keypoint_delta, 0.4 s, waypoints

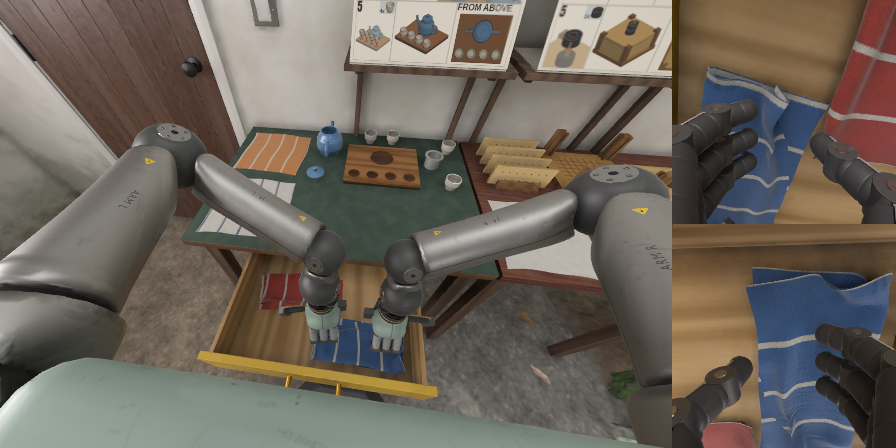R 119 666 179, 0 100 0, -8 0 -100, 48, tips 0 -34 145, 23 32 146, 0 32 147, -23 32 147. L -31 656 196, 0 100 0, -5 0 100, 39, tips 0 29 145, 23 -28 147, 0 -28 147, -23 -28 147. Base. Camera 1375, 0 78 62, 100 0 0

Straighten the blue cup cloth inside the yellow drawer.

R502499499501499505500499496t500499500i500500500m500500500r500500500 L506501497502500495499500504t500500501i500501500m500501500r500501500 B500500500
